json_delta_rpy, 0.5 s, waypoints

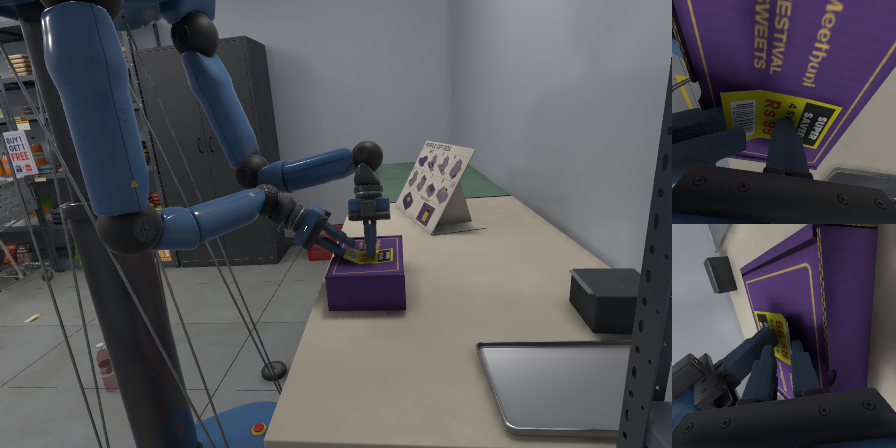R 422 24 907, 82 -8 -57, -57 6 -82, 20. L 478 14 899, -3 -34 -94, 99 -10 0, 0. Base. Camera 461 -836 1222, -7 96 -28, 99 4 -9

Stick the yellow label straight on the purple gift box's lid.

{"right": {"position": {"x": -18.2, "y": -49.3, "z": 28.9}, "rotation": {"roll": 5.6, "pitch": 7.4, "yaw": 4.9}, "grip": 0.64}, "left": {"position": {"x": 2.5, "y": -1.1, "z": 4.2}, "rotation": {"roll": -0.1, "pitch": 0.1, "yaw": 0.0}}, "base": {"forward": -0.1, "left": 0.0, "turn_left": 0.0}}
